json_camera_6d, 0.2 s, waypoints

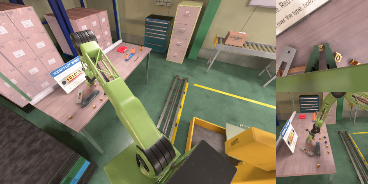R -555 -89 1260, -43 25 87, 69 -53 49, 18. Base. Camera 886, 0 -68 -73
{"arm": {"position": [-0.555, -0.089, 1.260], "rotation": [-0.585, -0.809, -0.051, 0.690, -0.530, 0.493], "gripper": 0.018}, "base": [0.000, 0.000, 0.000]}

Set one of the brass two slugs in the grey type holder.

{"arm": {"position": [-0.550, -0.101, 1.233], "rotation": [-0.545, -0.838, 0.028, 0.742, -0.466, 0.481], "gripper": 0.010}, "base": [0.000, 0.000, 0.000]}
